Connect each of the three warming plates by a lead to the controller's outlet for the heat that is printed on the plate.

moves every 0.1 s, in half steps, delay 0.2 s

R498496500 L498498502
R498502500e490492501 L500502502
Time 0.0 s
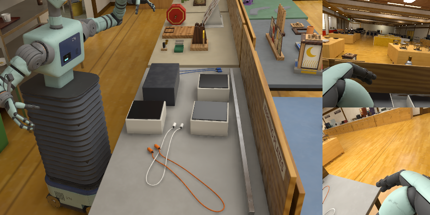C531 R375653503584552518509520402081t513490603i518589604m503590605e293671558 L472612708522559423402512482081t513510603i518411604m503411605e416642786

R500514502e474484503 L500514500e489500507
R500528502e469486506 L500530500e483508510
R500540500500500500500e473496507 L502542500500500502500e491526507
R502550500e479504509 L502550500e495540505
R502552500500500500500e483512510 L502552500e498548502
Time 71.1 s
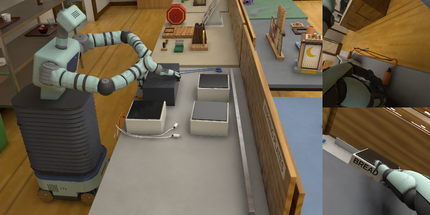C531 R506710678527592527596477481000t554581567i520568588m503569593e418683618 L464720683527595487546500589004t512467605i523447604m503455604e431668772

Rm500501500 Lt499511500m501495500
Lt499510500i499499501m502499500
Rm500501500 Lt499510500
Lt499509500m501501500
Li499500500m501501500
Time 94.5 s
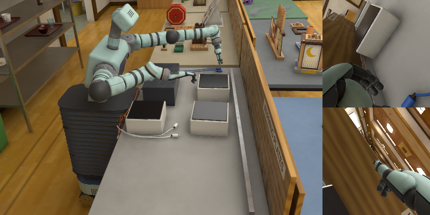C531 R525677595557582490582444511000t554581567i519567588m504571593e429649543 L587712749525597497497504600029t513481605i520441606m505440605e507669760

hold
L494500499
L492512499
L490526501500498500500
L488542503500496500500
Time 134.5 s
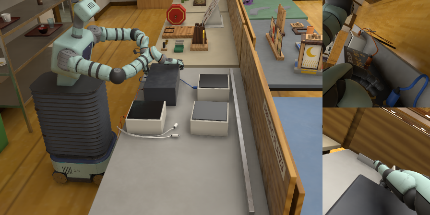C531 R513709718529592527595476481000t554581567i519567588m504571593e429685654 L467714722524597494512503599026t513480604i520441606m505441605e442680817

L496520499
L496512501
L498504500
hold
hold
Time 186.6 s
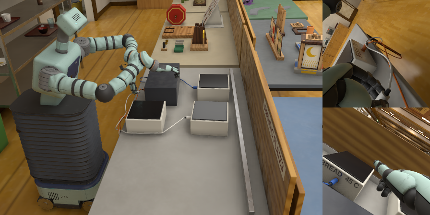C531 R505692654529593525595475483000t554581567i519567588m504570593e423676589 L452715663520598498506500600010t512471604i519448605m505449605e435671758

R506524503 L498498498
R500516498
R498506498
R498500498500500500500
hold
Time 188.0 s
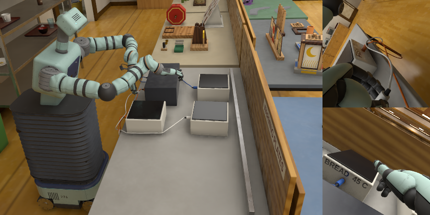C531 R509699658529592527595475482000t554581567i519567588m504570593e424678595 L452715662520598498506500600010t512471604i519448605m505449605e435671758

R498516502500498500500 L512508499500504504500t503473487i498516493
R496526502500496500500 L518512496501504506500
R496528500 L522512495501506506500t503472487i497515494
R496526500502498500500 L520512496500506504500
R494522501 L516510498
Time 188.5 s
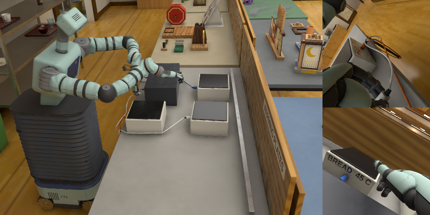C531 R509704658528592527596475484000t554581567i519567588m504570593e424680595 L455718662516599498509500600010t512471604i519449605m507449605e435673757

R494516501500500500500 L512504499
R496510498 L510498499500500500500
L508496499
L508498499
L506498499
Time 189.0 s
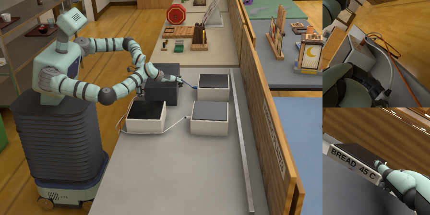C531 R509709658528592528596475484000t554581567i519567588m504570593e423684595 L460720661514599498511500599010t512471604i519449605m507449605e436675754

L504496500
L502496500
R498498500
hold
Lt504472486m497515492
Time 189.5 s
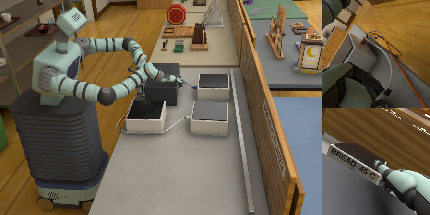C531 R509709658528592528596475484000t554581567i519567588m504570593e423684595 L461720661514599498511500599010t512471604i519449605m507449605e436675754

hold
hold
hold
Lm500514493
hold
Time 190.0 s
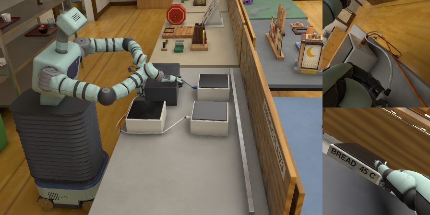C531 R509709658528592528596475484000t554581567i519567588m504570593e423684595 L461720661514599498511500599009t513471604i519449605m504449605e436675754

hold
R494496501 L500498502502500498500t506462477i497521490m499520489
R488496501 L502498502502502496500t506460473i497523488m498521487
R486498502 L506498501500504496500t507458472m499523486
R486498502 L512498501500506498500i494522489m499522487
R488498501 L516498502500508498500i495523489
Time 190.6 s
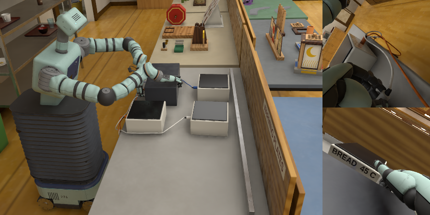C531 R507709659528592528596475484000t554581567i519567588m504570593e423684594 L461720661516599498513500599009t513470604i521449605m505449604e436675754

R490498501 L518498502500508498500i495523488
R490498501i500496499 L520498502500506500500t504459472i494524488
R490498501i500494498m501499500 L521500504t504459470
Ri499492498m501498500
R496496502i499491498m500497500
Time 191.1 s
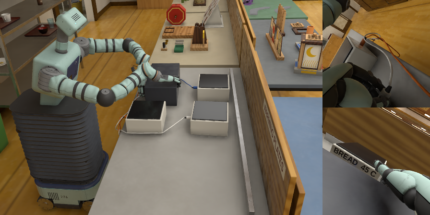C531 R505709659528592528596476484000t554581567i520573589m504573593e422685593 L464720661515599496520501598008t517469604i522447606m505449605e437676752

R506496501i499490497m500496500 L500498504502496498500
R514498500i499489497m500496499 L494498503502492498500
R510496501 L494498503
R502494500i500495499m500501500 Lt502467481i495520492m499517491
Lt501488495i498507498m500506497
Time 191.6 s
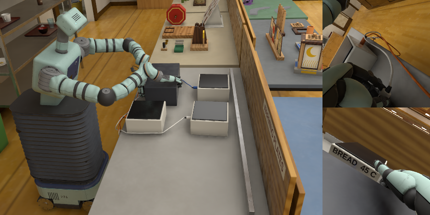C531 R508710659528592528596476484000t554581567i519565587m504570593e423684594 L464720661516599497517500599008t516468604i522447606m505449605e437676752

Ri500499500 Lt501500500i499499500m499500500
R496496500 Lt500501500i499498500m498499500
Ri500501500 L496498502t500501500i500498500m499499500
Lt500502500i500498500m500499500
Ri500501500 Lt500507500i499496500m500495500
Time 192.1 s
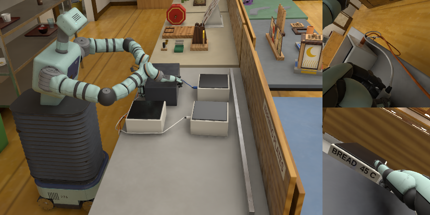C531 R508710659528592528596476484000t554581567i519564587m504571593e423684595 L463720661516599497517500599013t517471604i523445606m505446605e437676753

Ri500502501 Lt498510500i498493499m500491500
Lt497508500i498496499m500491499
Ri500502501 Lt497505500i498499499m500496500
L498494500i499501500m500501500
L496482500
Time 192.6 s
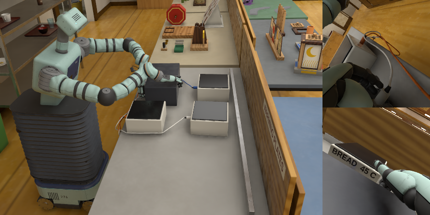C531 R508710659528592528596476484000t554581567i519566588m504571593e423684595 L463720661516599497517500599029t515480604i521439605m505437605e436676753

L496470500m500502500
L496464502
L497462508
L497462512
L498468514
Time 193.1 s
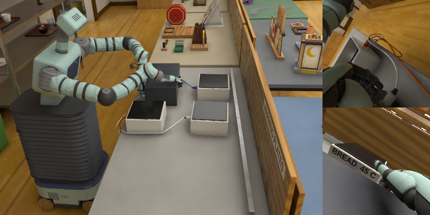C531 R508709659528592528596475484000t554581567i519567588m504571593e423684595 L463714662516599497517500599029t513481604i520440605m505439605e437673753

L499480508t499500500
L498490502
hold
hold
R502494500 L499480506498496496500
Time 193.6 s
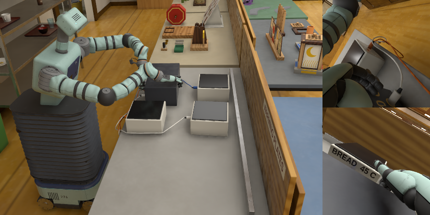C531 R508710659528592528596476484000t554581567i519567588m504571593e423684595 L463709664516599497517500599029t513481604i520440605m505439605e436669756

R506488499 L498460514495494491500
R504472502 L499448522490492487500
R500458500 L500442534490490485500
R495452495e506472499 L502444550490488483500
R488452487498500498500 L506450564490488481500
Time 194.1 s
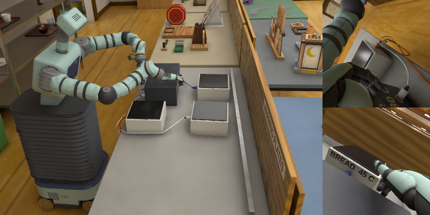C531 R510706659528592528596476484000t554581567i519567588m504571593e424683596 L464700668524597493512504599029t513481604i520440605m505439605e434666760

R470458467491498495500 L507456572489488479500
R451466445487498491500 L507458574489488479500
R442472432485498490500 L507456572492488481500e443478561
R439474427485496490500 L508456570492488481500
R439474429485496492500 L508460568494488481500
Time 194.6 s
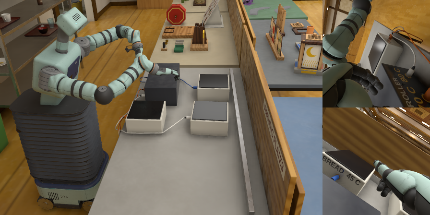C531 R502695650533592522594470487000t554581567i519567588m504571593e422678587 L466687687543589487502513599029t513481604i520440605m505439605e421661779

R442476432483498492500e462484432 L507460562494490485500
R439476431483498492500e456480433 L506464550497494490500
R437476427485498492500e448480432 L504472536
R437476427485498490500 L500484516
R439476427483498490500 L498494502500500500500
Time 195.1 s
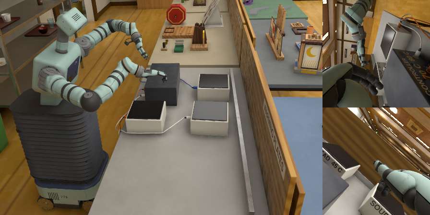C531 R486689630541591509591459495000t554581567i519567588m504571593e411675566 L469677703556582487496519598029t513481604i520440605m505439605e406654791

R439474427483498490500
R437474427483496490500
R435474427483496490500
R437474427485498490500
R439476429487498491500
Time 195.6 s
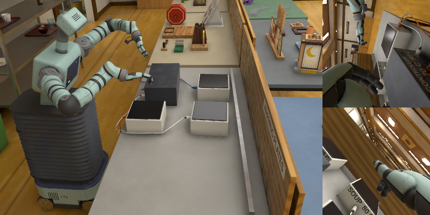C531 R470682610551586497586449505000t554581567i519567588m504571593e392668548 L469676705556582487496519598029t513481604i520440605m505439605e404653792

R444476434489500495500
R453480445494500497500
R465484458 L498498502
R481490478
R493494495
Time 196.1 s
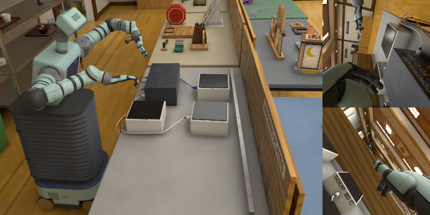C531 R456677592557582489582444511000t554581567i519567588m504571593e363653539 L469676704556582487496518598029t513481604i520440605m505439605e404653792

hold
hold
hold
hold
hold
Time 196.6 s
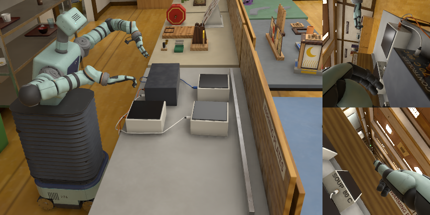C531 R455676591556582489583445511000t554581567i519567588m504571593e358648539 L469676705556582487496518598029t513481604i520440605m505439605e404654792

hold
hold
hold
hold
hold
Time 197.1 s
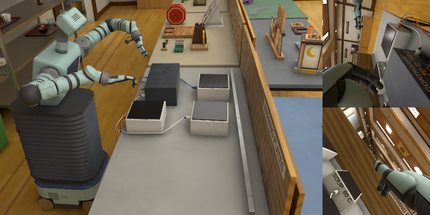C531 R455676591556582489583445511000t554581567i519567588m504571593e358648539 L469676705556582487496518598029t513481604i520440605m505439605e404653792

hold
hold
hold
hold
hold
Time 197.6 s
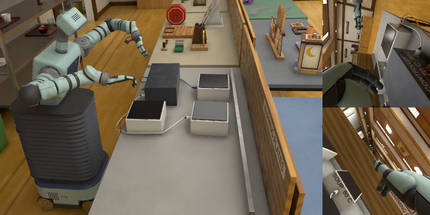C531 R455676591556582489583445511000t554581567i519567588m504571593e358648539 L469676705556582487496518598029t513481604i520440605m505439605e404653792

done
